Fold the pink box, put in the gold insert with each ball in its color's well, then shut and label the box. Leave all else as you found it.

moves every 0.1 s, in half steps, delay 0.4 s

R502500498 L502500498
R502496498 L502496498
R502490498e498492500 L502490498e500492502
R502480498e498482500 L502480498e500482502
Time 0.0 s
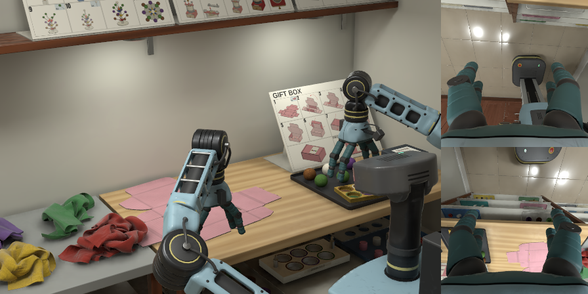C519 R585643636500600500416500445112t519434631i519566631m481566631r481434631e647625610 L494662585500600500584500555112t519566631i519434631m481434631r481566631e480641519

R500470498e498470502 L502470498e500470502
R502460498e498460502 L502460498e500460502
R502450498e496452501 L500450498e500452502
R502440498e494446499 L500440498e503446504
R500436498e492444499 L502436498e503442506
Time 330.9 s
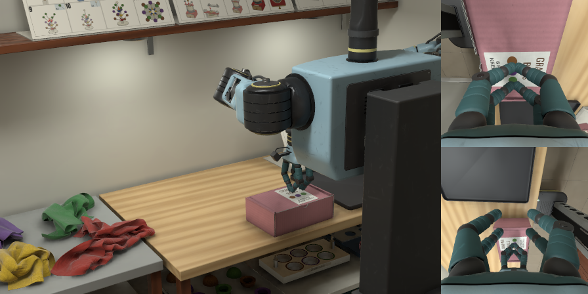C519 R592652708500600500553500415039t519472631i519528631m481528631r481472632e661576683 L554674684500600500447500585000t518506629i519496629m481494630r481504630e510587631

L501528494t500484491i500524483m500526482r500474482
R499498496 L499524496t500491495i500515490m500517489r500483489
Lt500497498i500506496m500508495r500492495
Lt500502500i500499500m500501499r500499499
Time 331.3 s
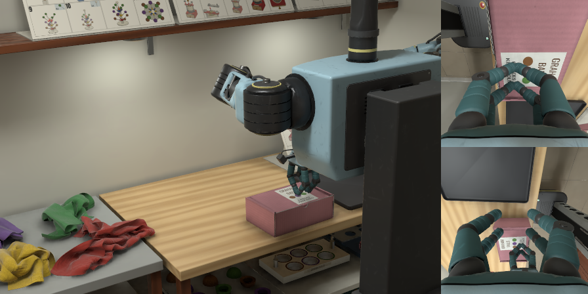C519 R592652708500600500553500415039t519472631i519528631m481528631r481472632e661576683 L558675679500600500447500585000t518506629i519496629m481495630r481504630e509585631

Li500499500m500501499r500500499
Lt500495498i500508496m500510495r500491495
Lt500484492i500523486m500525485r500476485
Lt500476485i500534473m500536472r500465472
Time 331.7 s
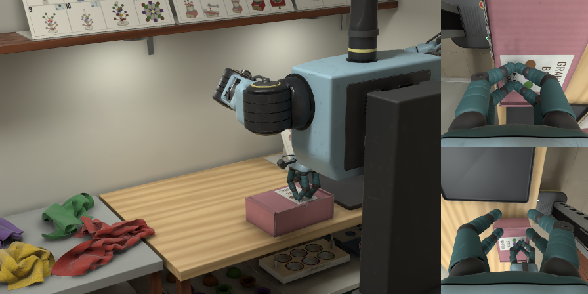C519 R592652708500600500553500415039t519472631i519528631m481528631r481472632e661576683 L558679679500600500447500585000t518507629i519495629m481494630r481505629e510587631

Li500533474r500465473
Lt500477486m500535473
hold
Lr500465473
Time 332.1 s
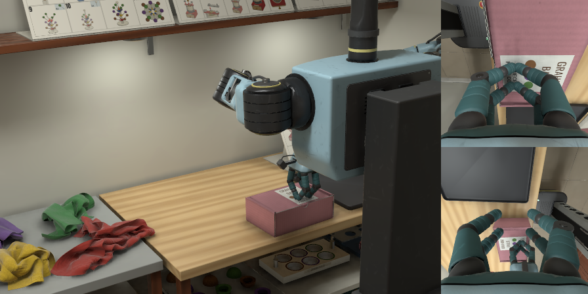C519 R592652708500600500553500415039t519472631i519528631m481528631r481472632e661576683 L558679679500600500447500585000t518506629i519496628m481494629r481505629e510587631

R499496496 Li500533475m500535473
Lt500477486m500536473
Lt500476486i500534475r500464473
Lt500480488i500530478m500532477r500468477
Lt500486492i500522485m500525484r500476484
Lt500492496i500514492m500516491r500485491
Lt500499499i500504498m500506497r500494497
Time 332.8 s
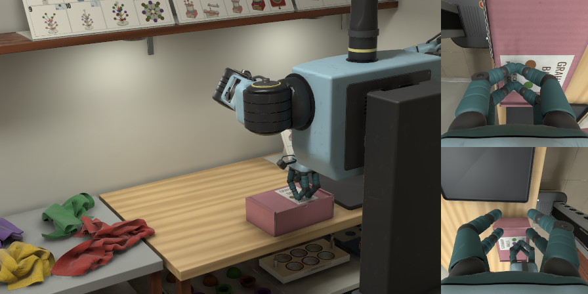C519 R592651707500600500553500415039t519472631i519528631m481528631r481472632e661576683 L558679679500600500447500585000t518505629i519496629m481495630r481504629e509587631

Lt500502500i500499500m500501499r500500499
L500506498i500499500m500501499
L500508498t500490495i500515491m500518490r500483490
Lt500480488i500529479m500531478r500470478e502514498
R500500498 Lt500476485i500533473m500535472r500465472
Li500532474m500535473r500466473
Lt501477487i500532475
Li500533475r500466474
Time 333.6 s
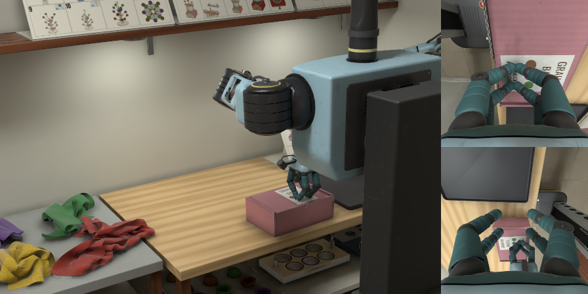C519 R592651707500600500553500415039t519472631i519528631m481528631r481472632e661576683 L558679678500600500447500585000t518507629i519496628m481494629r481505629e510587631

Lm500536474
Lt500477486
Li500534474m500536473r500465473
L498496498m500536473
L496478501
L489472510
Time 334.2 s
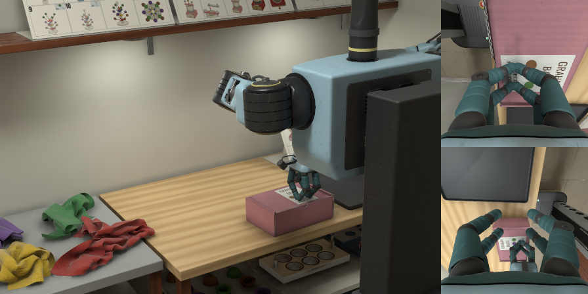C519 R592651707500600500553500415039t519472631i519528631m481528631r481472632e661576683 L558679678500600500447500585000t518505629i519496629m481495629r481504629e509589630

L490474512m500537472r500464472
hold
Lm500537471
Lt500478487i500532475m500535473r500466473
Lt500484491i500525483m500528481r500473481
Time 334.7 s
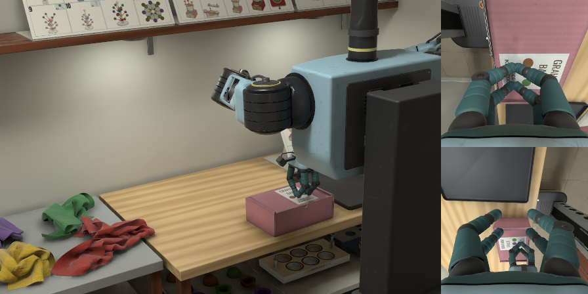C519 R592651708500600500553500415039t519472631i519528631m481528631r481472632e661576683 L557676680500600500447500585000t518505629i519496629m481494630r481504629e509587630

L488504516t500490495i500517490m500519488r500482488
R500500498 L473512538t500497499i500507496m500510495r500491495
L472520541t500502501i500499500m500502499r500499499
L482526527i500499500m500501499r500499499
L491522509t500501500r500499499
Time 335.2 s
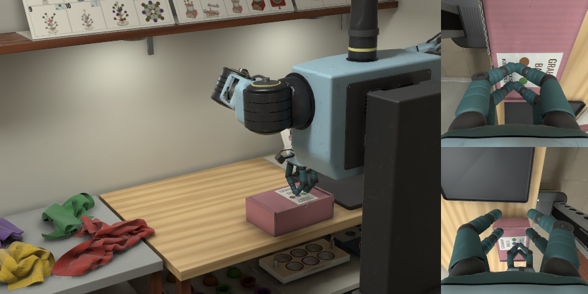C519 R592651707500600500553500415039t519472631i519528631m481528631r481472632e661576683 L557675680500600500447500585000t518505629i519496629m481494630r481504630e509587630

Lt500498499i500504498m500505497r500495497
R500500498 Lt500488493i500520488m500521487r500480488
Lt500479487i500532477m500533476r500468476
Lt500477486i500533474m500536473r500466473
